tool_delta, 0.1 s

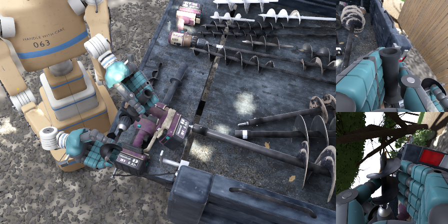R -185 1263 580, 95 -19 -26, 12 96 -26, 38, tips 0 -38 180, 43 26 184, 14 26 184, -14 27 184, -43 26 184. L -72 1168 730, 63 42 -65, -55 -35 -76, 21, tips 0 23 194, 43 -24 197, 14 -24 197, -14 -24 197, -43 -23 197. Camera 1581, 2 86 51, 100 -2 0

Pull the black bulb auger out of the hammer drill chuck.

R502499500500500500485t500513497i500492498m500493498r500493498l500493498 L506502496501502504485t501408442i499558477m499558476r501558476l501558477
